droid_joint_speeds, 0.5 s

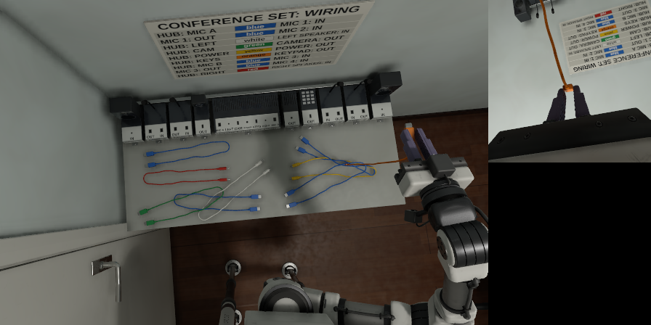R joints 95 108 -34 99 108 -78 -164, 640 -215 665, 87 11 -47, -13 99 0, 16. Torso joints 673. Base. Camera 489 109 1319, 13 1 -99, 4 -100 0

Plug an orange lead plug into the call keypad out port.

[-0.03, 0.03, 0.06, -0.07, 0.01, -0.07, -0.01, 1.00, 0.000, 0.000, 0.000, 0.000]
